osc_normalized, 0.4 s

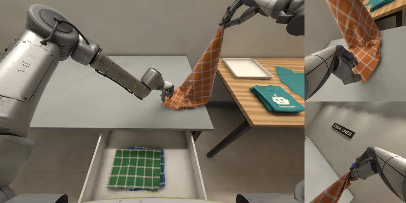R 681 -300 1221, 52 38 -76, 62 45 64, 0, tips 17 41 136, 26 55 136, 6 54 137, -11 51 131. L 611 -90 846, 1 -1 -100, -73 69 -1, 32, tips 15 -27 135, 25 -75 136, 6 -75 135, -11 -76 131. Base. Head 0 49. Camera 134 -3 1362, 66 0 -75, 0 -100 0

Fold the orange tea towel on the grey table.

[0.000, 0.000, 0.000, 0.000, 0.000, 0.000, 1.00, 0.000, 0.000, 0.000, 0.000, 0.000, 0.000, 0.000, 0.000, 0.000, 0.000, 0.000, 0.000, 0.003, 0.001, -0.084, 0.000, 0.000, 0.000, 0.39, 0.000, 0.000, 0.000, 0.000, 0.000, 0.000, 0.000, 0.000, 0.000, 0.000, 0.000, 0.000, 0.000, 0.000, 0.000, 0.000, 0.000]
